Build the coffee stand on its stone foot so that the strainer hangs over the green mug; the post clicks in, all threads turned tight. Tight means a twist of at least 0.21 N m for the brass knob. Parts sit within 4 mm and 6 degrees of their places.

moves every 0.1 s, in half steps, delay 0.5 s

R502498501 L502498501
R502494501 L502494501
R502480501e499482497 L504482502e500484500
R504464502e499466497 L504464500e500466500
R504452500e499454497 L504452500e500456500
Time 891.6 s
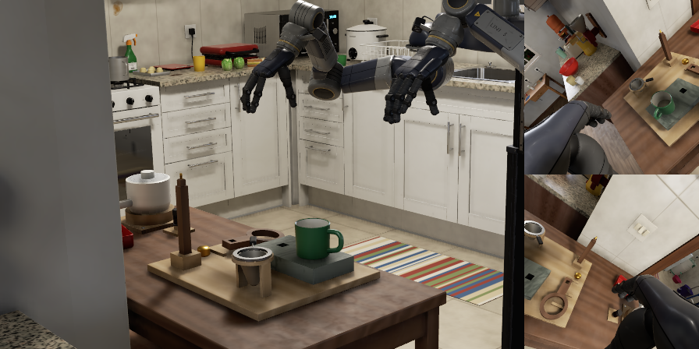C513 R504572781500600500414500449096t515488623i521606624m504606625r487607622l472604602e542567855 L575565695500600500586500550096t515512623i521394624m504394625r487393622l472396602e644548655

R504446500e497450497 L504446502e497452501
R502452501e497456497 L502452501e497456501
R502462501e499464497 L502462501e498464499
R502462501e500462500 L502462501e498464499
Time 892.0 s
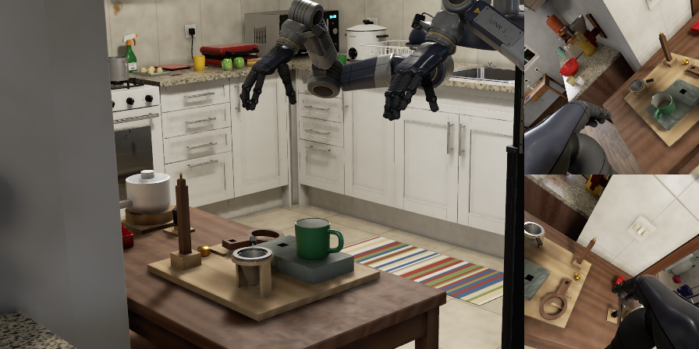C513 R504567781500600500414500449096t515488623i521606624m504606625r487607622l472604602e541563855 L575559695500600500586500550096t515512623i521394624m504394625r487393622l472396602e644544655

R503464499e500462500 L502464501e501464498
R504476502e502472501 L504476502e503472499
hold
R502498501
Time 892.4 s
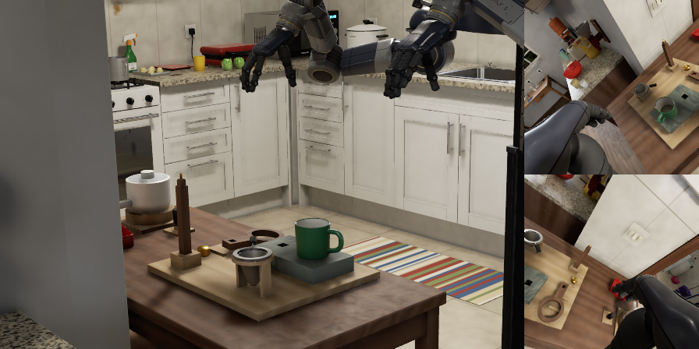C513 R504557781500600500414500449096t515488623i521606624m504606625r487607622l472604602e541554855 L575549695500600500586500550096t515512623i521394624m504394625r487393622l472396602e643535656

L501500498
hold
hold
L504498502
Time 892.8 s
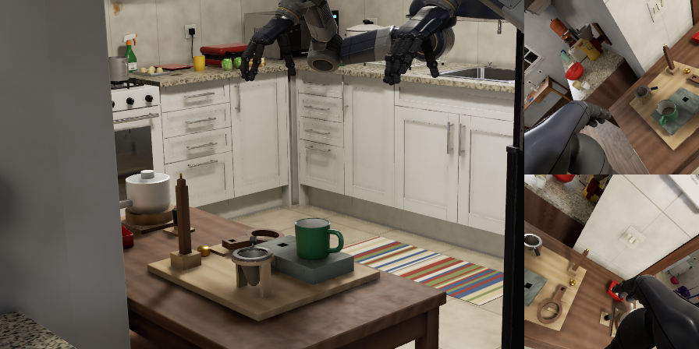C513 R504553781500600500414500449096t515488623i521606624m504606625r487607622l472604602e542548855 L575545696500600500586500550096t515512623i521394624m504394625r487393622l472396602e644529655

Le484516502
Le480522502
hold
hold
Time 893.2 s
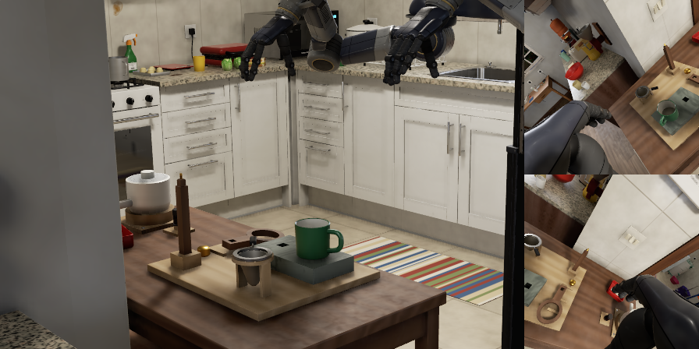C513 R503553780500600500414500449096t515488623i521606624m504606625r487607622l472604602e541548855 L575545695500600500586500550096t515512623i521394624m504394625r487393622l472396602e644529655

hold
hold
B501498501
B506491505
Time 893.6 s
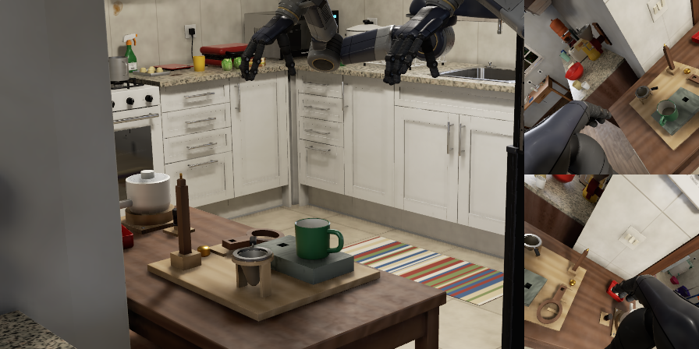C513 R504553781500600500414500449096t515488623i521606624m504606625r487607622l472604602e542548855 L575545695500600500586500550096t515512623i521394624m504394625r487393622l472396602e641532656

B513480512
B521468518
B528459523
B532453526
B533450528
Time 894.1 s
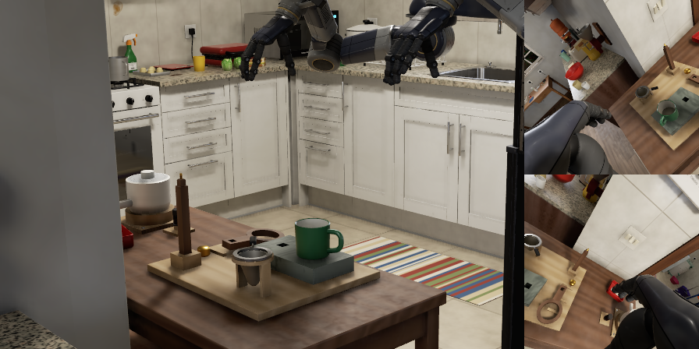C513 R503552780500600500414500449096t515488623i521606624m504606625r487607622l472604602e540548855 L575545695500600500586500550096t515512623i521394624m504394625r487393622l472396602e641532656

B533451527
B530456526
B525463522
B519471517
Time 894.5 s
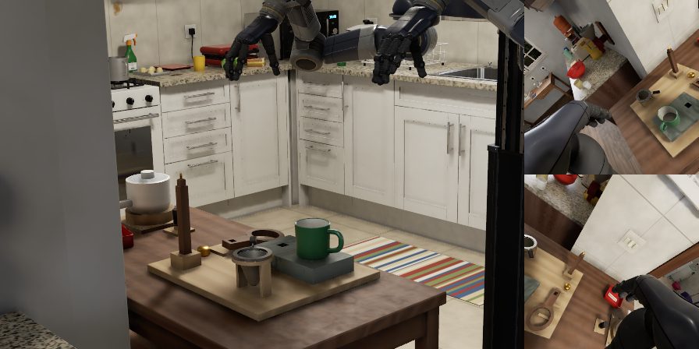C513 R484553779500600500418500443096t515488623i521606624m504606625r487607622l472604602e517548856 L562545699500600500583500556096t515512623i521394624m504394625r487393622l472396602e630532665

B512482510
B505493504
hold
hold
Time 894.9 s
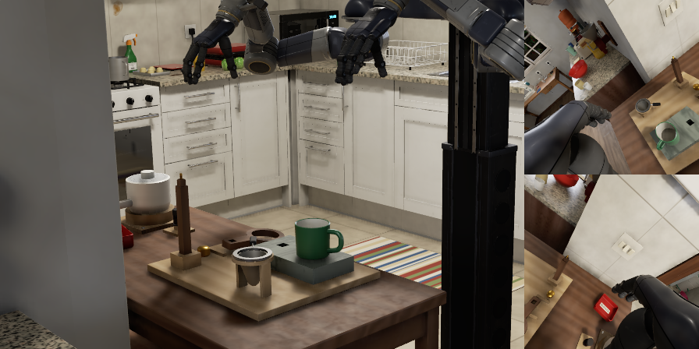C513 R465553777500600500422500438096t515488623i521606624m504606625r487607622l472604602e490548856 L548545703501600500578500562096t515512623i521394624m504394625r487393622l472396602e619532673

hold
hold
hold
hold
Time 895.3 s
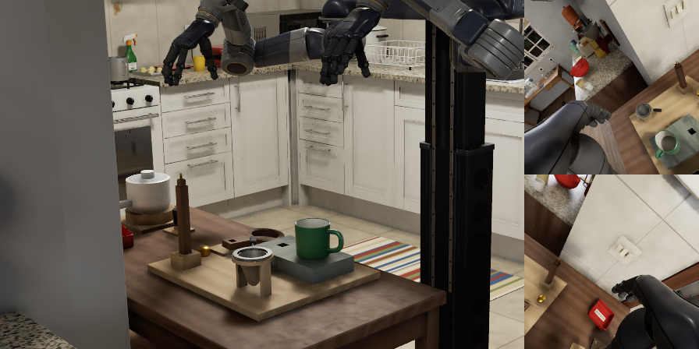C513 R458553776500600500423500436096t515488623i521606624m504606625r487607622l472604602e483548855 L543545704501600500577500564096t515512623i521394624m504394625r487393622l472396602e616532675

hold
hold
hold
hold
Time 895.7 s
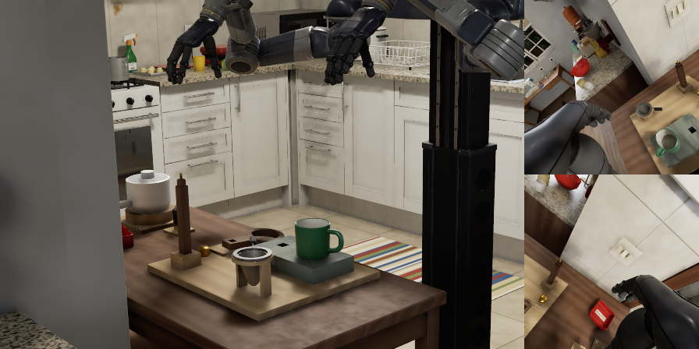C513 R459552775500600500423500436096t515488623i521606624m504606625r487607622l472604602e484548855 L544545703500600500577500564096t515512623i521394624m504394625r487393622l472396602e616532675

Ri499500500m500491500r500498500
Ri497500500m500470494r500475500l501490505
Ri495500500m501447474r501445484l504460505
Ri495500500m502449453r502441459l507438483
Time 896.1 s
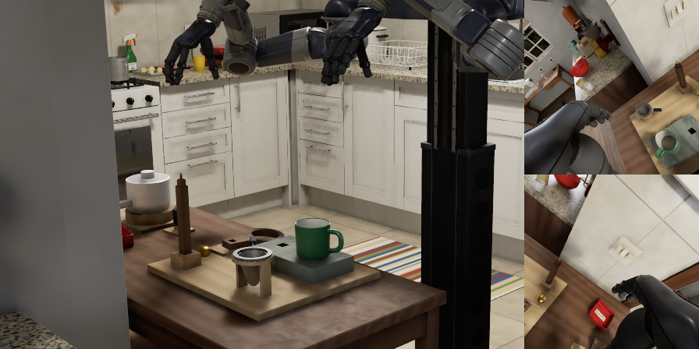C513 R459553775500600500423500436096t515488623i521606624m504606625r487607622l472604602e484548855 L544545703500600500577500564096t515512623i521394624m504394625r487393622l472396602e616532675

Rm502470457r502462446l506448457
Rr501487462l503476456
Rr501499484l500498473
Rm500500498l500500493
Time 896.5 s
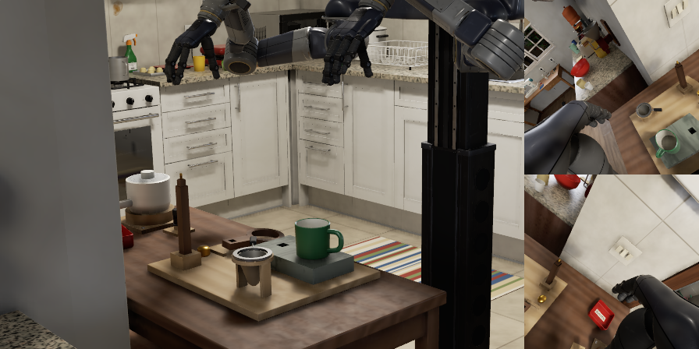C513 R459553775500600500423500436092t515488623i519606624m504585622r487591622l472598605e484548855 L543545703500600500577500564096t515512623i521394624m504394625r487393622l472396602e616532675

Rr500500499l501500498
Rr500500499l501500498
Rl501500498
Rl500500499
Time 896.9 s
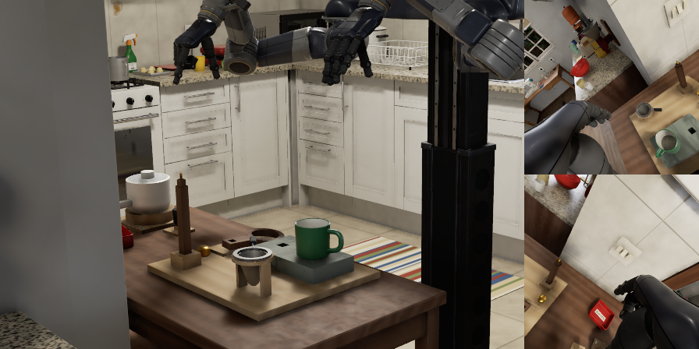C513 R459553775500600500423500436072t515488623i515605624m506543575r490540568l478538563e484548855 L544545703500600500577500564096t515512623i521394624m504394625r487393622l472396602e616532675

hold
Rl500501500
R501502494t500503501i500497501
R501508479
R499518457
R497532430499500502500
R495542410t500506501i500490501
R494550400498500503500t500512501i500485501
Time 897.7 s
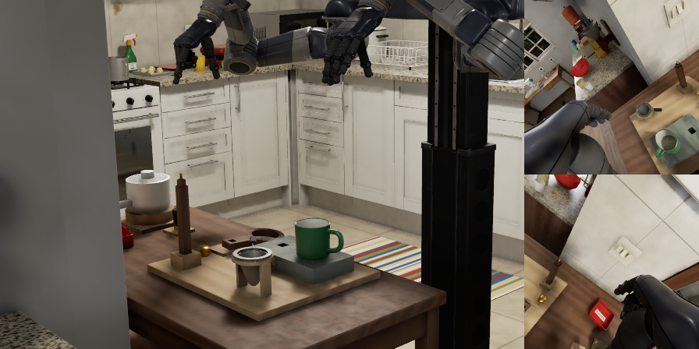C513 R459553775500600500423500436072t515488623i515605624m506544574r490540566l479539560e483548855 L544545703500600500577500564096t515512623i521394624m504394625r487393622l472396602e616532675

R494554395t500512500i500487500e492510429
R494556395498500503500t500509499i500490499
R492556399t500509499i500489500
R493562401496500502500t500512500i500487500
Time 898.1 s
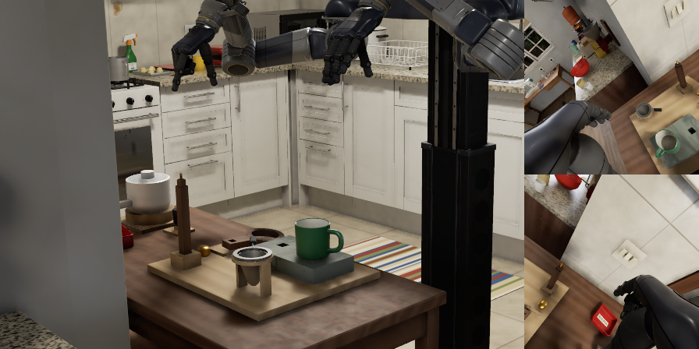C513 R458558763500600500424500436067t515491624i515602625m506544574r490540566l479539560e481549844 L544545703500600500577500564096t515512623i521394624m504394625r487393622l472396602e616532675

R493566406t500512500i500489500
R495568417496500502500t500511500i500495500e513518437
R497564437t500501500i500497500l500500499
R498552466498500503500t501515497i502482496m500500498r500500498l500500498
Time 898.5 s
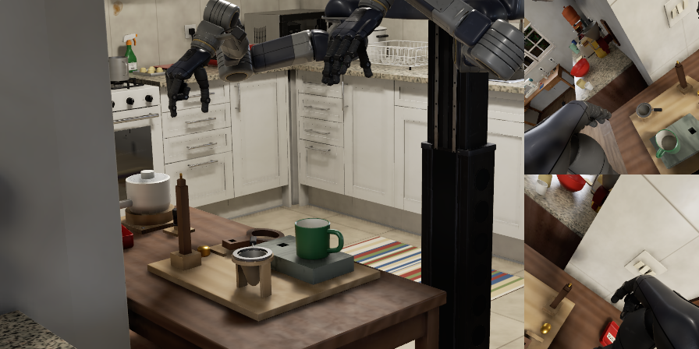C513 R456570740498600499424498436045t515505624i515585625m506544574r490540566l479539560e480552828 L544545703500600500577500564096t515512623i521394624m504394625r487393622l472396602e616532675

R498534487t500503500i500498500m500500501r500501500l500500499
R501514498t500503500i500498500m500500501r500501500
Rt499496501i499509502m500500501r500500501l500500501
hold
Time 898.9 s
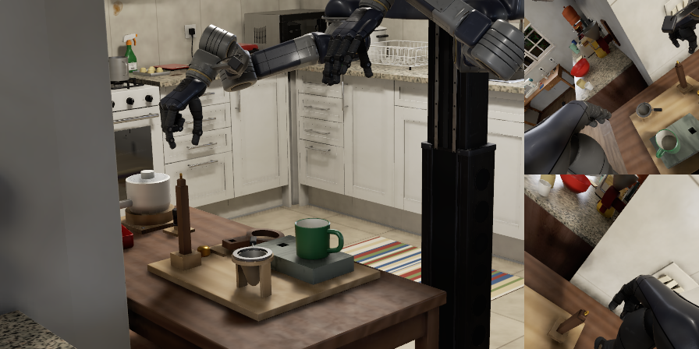C513 R454585720498600498424497435025t515518624i515573625m506543574r490540566l479539560e483556814 L544545703500600500577500564096t515512623i521394624m504394625r487393622l472396602e616532675

hold
hold
hold
R502496504
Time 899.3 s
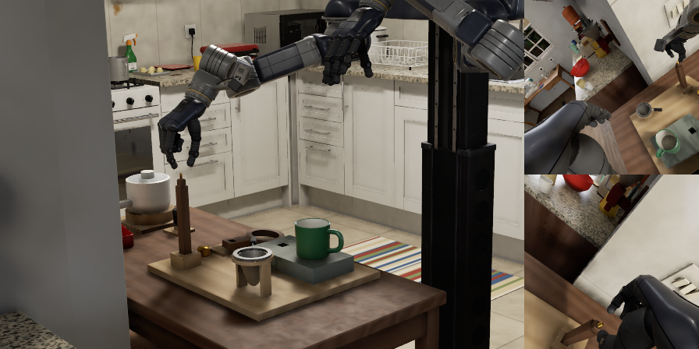C513 R454592717496600498424496435018t516523624i516568625m506543575r490541566l479539559e484558813 L544545703500600500577500564096t515512623i521394624m504394625r487393622l472396602e616532675

hold
hold
R501498503
hold
R501500503t500503500i500497500
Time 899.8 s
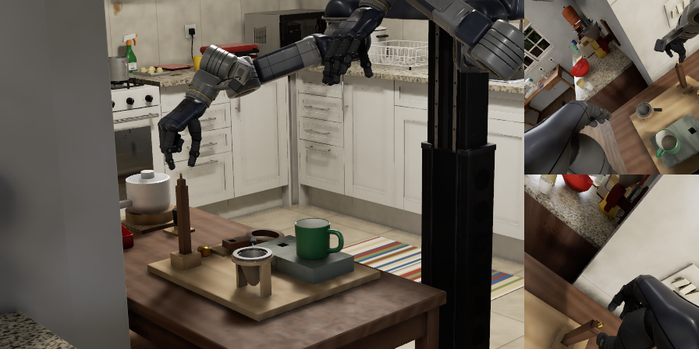C513 R454591717496600497424495435021t515522624i516572626m506543574r490540566l478539560e484558813 L544545703500600500577500564096t515512623i521394624m504394625r487393622l472396602e616532675

R499510502498502499500i500496499
R498522503t500502500i500498500
R498532503t500502500i500497500
R499536502t500507499i500493499m500500498r500500498l501500498
R501534503t500504500i500497500m500501500r499500500l501500500
R503530502t500503499i500496499m500501500r500500499e503510502
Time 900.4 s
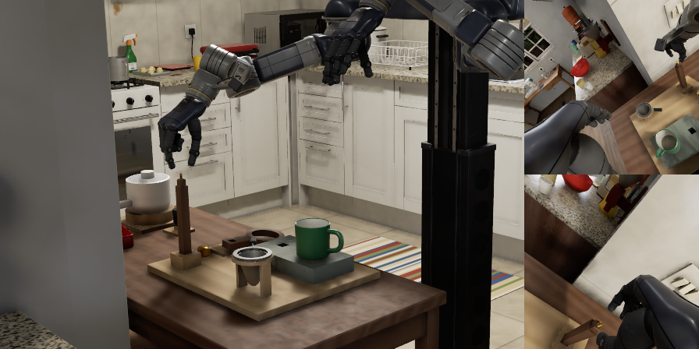C513 R453592717497600497423495436018t515523624i516570625m506543574r490540566l478539560e484559813 L544545703500600500577500564096t515512623i521394624m504394625r487393622l472396602e616532675

R501518503t499498501i499501501m500500501r500500501l500500501
Rt500502500i500497500
Rt501507499i501493498m500500498r500500498l500500498
Rt500502500i500497500m500500501r500500501l500499500
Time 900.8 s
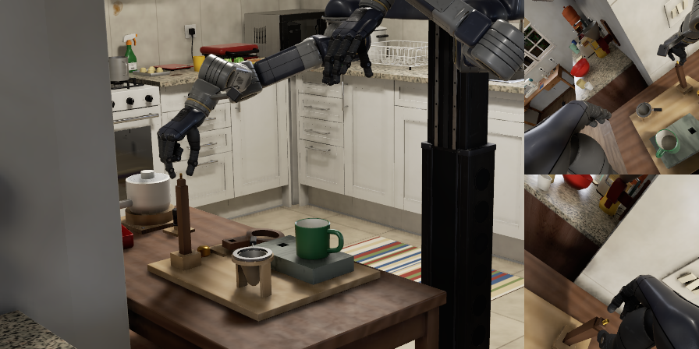C513 R453599717497600497423496436012t515528624i516565625m506543573r490540565l479539559e485563814 L544545703500600500577500564096t515512623i521394624m504394625r487393622l472396602e616532675

Rt500503501i500498501m500500501r500500501l500500501
Rt499499500i499502500r500500501l500500501
Rt500507498i501494498m500500498r500500498l500501499
Rm500500497r500500497l501500497
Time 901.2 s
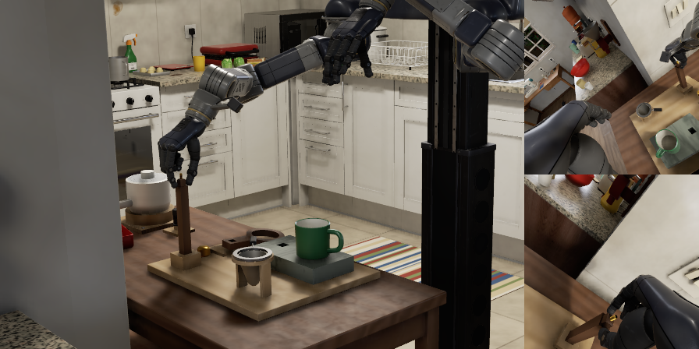C513 R453602717497600497423495436010t515529624i515564625m506544574r490540566l479539559e485563814 L544545703500600500577500564096t515512623i521394624m504394625r487393622l472396602e616532675

Ri501494499m500500497r500500497l501500497
R503498502500498500500t501507499i501494499m500500497r500500497
Rt501508498i501493498m500500497r500500497l500501498
R501498503500500500500t501509498i501492498m500500497l500501498
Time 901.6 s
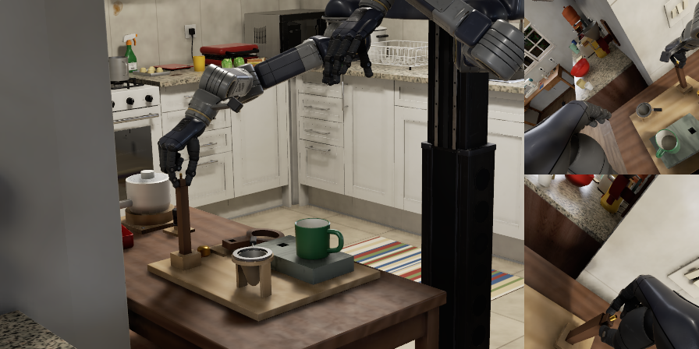C513 R453602717497600497423495436006t515532624i516561625m506544574r490540566l478539560e485563814 L544545703500600500577500564096t515512623i521394624m504394625r487393622l472396602e616532675

R501500503500502500500t501510497i501490497m500500497r500501497l500501498
Rt501511497i501489496m500500497l500501498
Rt502513496i502488495m500500497r500501498l500501498
hold
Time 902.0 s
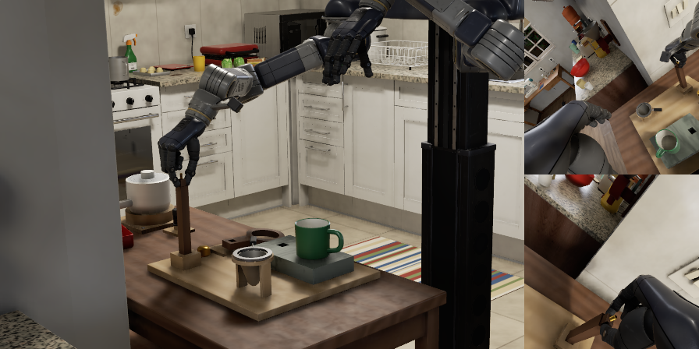C513 R453602717497600497424496435003t515534624i516559625m506544571r490540562l479539556e485563814 L544545703500600500577500564096t515512623i521394624m504394625r487393622l472396602e616532675

Ri502488496m500500497r500501498l500501498
hold
R502492501
R502478501m500501499r499501499
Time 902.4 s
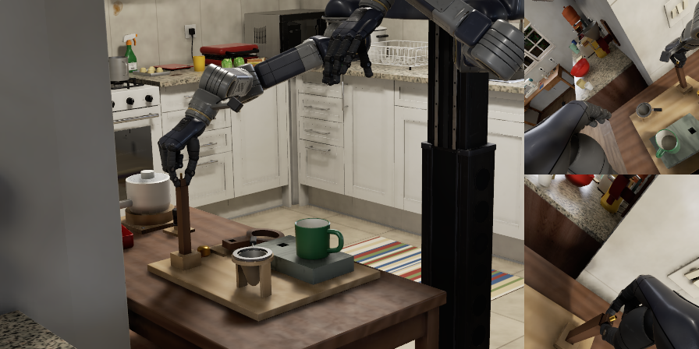C513 R453602717497600497423496436002t515534624i516558625m507544566r490541559l478541553e485563814 L544545703500600500577500564096t515512623i521394624m504394625r487393622l472396602e616532675

R502460501
R505446503
R518442504
R543448506e494476499
